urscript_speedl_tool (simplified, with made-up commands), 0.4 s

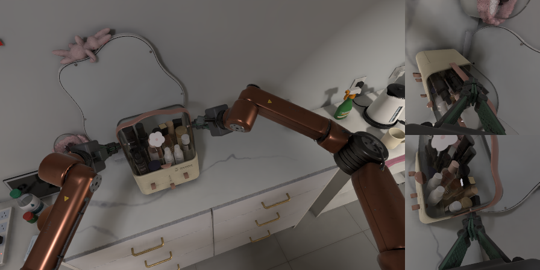R -58 701 615, -56 66 50, -23 -71 67, 0. L -348 698 514, 15 66 74, -22 -70 67, 0. Camera 969, -4 78 62, 100 5 0

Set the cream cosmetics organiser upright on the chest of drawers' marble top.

right: speedl(in_tool([0.005, 0.009, -0.009, 0.00, 0.00, 0.00]), a=5)
right: rq_move(255)
left: speedl(in_tool([-0.002, 0.009, -0.009, 0.00, 0.00, 0.00]), a=5)
left: rq_move(255)
